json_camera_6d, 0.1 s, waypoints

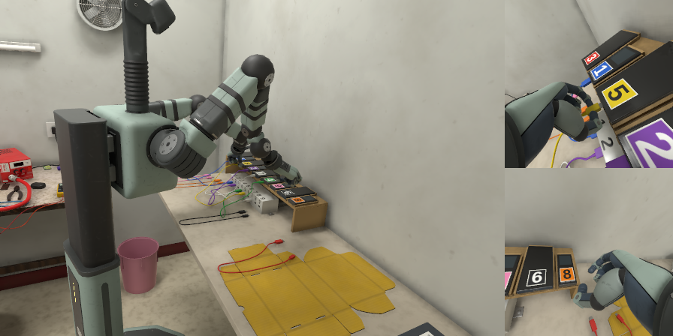R 131 55 1209, 4 66 75, 97 15 -19, 14, tips 14 21 91, 14 59 92, 6 36 62, -8 33 55. L -73 -8 1623, 13 87 47, 58 32 -75, 2, tips 16 -28 90, 18 -48 92, 5 -38 53, -8 -36 47. Base. Camera 647, 8 -94 -33
{"right": {"position": [0.131, 0.055, 1.209], "rotation": [0.236, -0.733, 0.637, 0.971, 0.151, -0.186], "gripper": 0.014, "thumb": [0.014, 0.021, 0.091], "index": [0.014, 0.059, 0.092], "middle": [0.006, 0.036, 0.062], "ring": [-0.008, 0.033, 0.055]}, "left": {"position": [-0.073, -0.008, 1.623], "rotation": [0.807, -0.368, 0.462, 0.577, 0.323, -0.750], "gripper": 0.002, "thumb": [0.016, -0.028, 0.090], "index": [0.018, -0.048, 0.092], "middle": [0.005, -0.038, 0.053], "ring": [-0.008, -0.036, 0.047]}, "base": [0.000, 0.000, 0.000]}

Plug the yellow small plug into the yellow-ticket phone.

{"right": {"position": [0.131, 0.055, 1.209], "rotation": [0.241, -0.732, 0.637, 0.970, 0.154, -0.190], "gripper": 0.014, "thumb": [0.014, 0.020, 0.091], "index": [0.014, 0.059, 0.092], "middle": [0.006, 0.036, 0.061], "ring": [-0.008, 0.034, 0.055]}, "left": {"position": [-0.070, -0.007, 1.624], "rotation": [0.808, -0.368, 0.460, 0.575, 0.322, -0.752], "gripper": 0.001, "thumb": [0.019, -0.039, 0.085], "index": [0.017, -0.037, 0.085], "middle": [0.005, -0.038, 0.053], "ring": [-0.008, -0.036, 0.047]}, "base": [0.000, 0.000, 0.000]}
